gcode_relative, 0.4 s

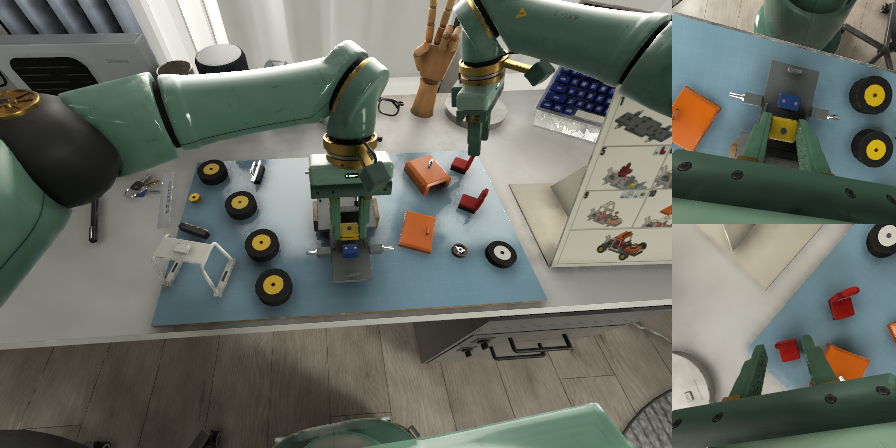R 603 -354 87, -22 -26 -94, -75 66 0, 42. L 454 -73 73, -34 3 -94, 9 100 0, 29. Base. Head -9 56. Camera 212 -12 458, 55 -9 -83, -16 -99 0

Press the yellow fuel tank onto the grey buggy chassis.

T2 G91 G1 X-0.1 Y0.0 Z-6.2 A0.0 B0.0 C0.0 S19.5
